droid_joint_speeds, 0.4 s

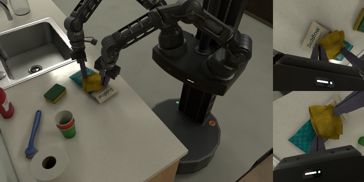R joints 60 28 46 98 -29 55 -154, 516 -364 51, 15 23 -96, 50 82 27, 3. L joints -64 67 -39 69 35 58 36, 493 -243 55, 5 -24 -97, 21 -95 24, 6. Torso joints 595. Camera 1019 411 917, -51 -43 -74, -65 76 0

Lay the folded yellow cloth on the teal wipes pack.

[-0.03, 0.01, 0.00, -0.01, -0.01, 0.00, 0.02, 1.00, 0.00, 0.00, 0.00, 0.00, 0.00, 0.00, 0.00, 0.94, 0.000]
